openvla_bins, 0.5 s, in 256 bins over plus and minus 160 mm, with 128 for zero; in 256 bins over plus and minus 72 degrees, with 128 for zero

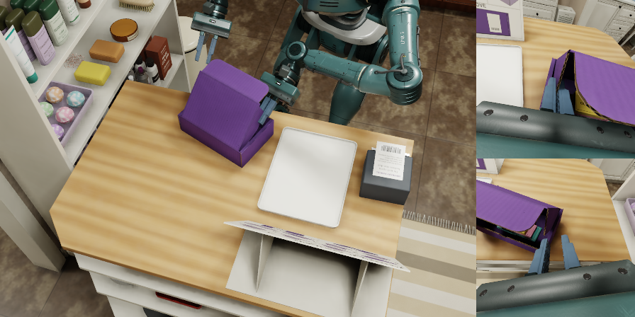R -102 -290 1522, -26 96 13, -96 -25 -9, 21. L 61 -109 1452, -52 86 0, -81 -48 34, 2. Base. Camera 2051, -4 -58 -82

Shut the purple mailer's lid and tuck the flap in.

123 116 96 163 85 93 78 128 128 128 128 128 128 0 128 128 128
